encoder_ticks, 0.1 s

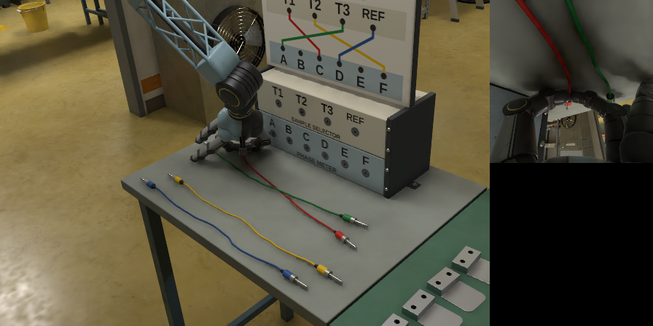R joints -24 97 -38 71 -69 -55 -34, 820 123 7, 20 45 -87, -84 54 8, 0, tips 0 -15 158, 30 122 160, 0 5 161, -30 112 168. Torso joints 931. Camera 190 -979 735, 43 74 -52, 83 -55 -10
1775,3148,1613,2856,1265,1419,1658,0,0,-15,158,30,122,160,0,5,161,-30,112,168,931

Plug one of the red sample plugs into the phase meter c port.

1775,3150,1616,2856,1273,1424,1651,0,0,-9,155,30,112,167,0,-4,155,-30,104,172,931
